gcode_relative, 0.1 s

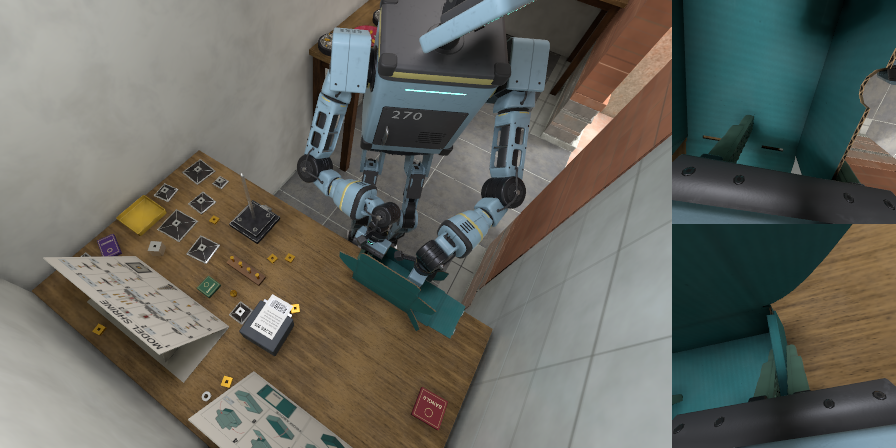R 468 -153 42, 44 -27 -86, -51 -86 1, 9. L 500 34 16, -4 0 -100, -86 52 4, 74. Base. Camera 945 -275 1116, -50 2 -86, -5 100 6

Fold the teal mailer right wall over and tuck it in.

T1 G91 G1 X0.0 Y0.0 Z0.0 A0.0 B0.0 C0.0 S4.4
T2 G91 G1 X0.0 Y0.0 Z0.0 A0.0 B0.0 C0.0 S74.9
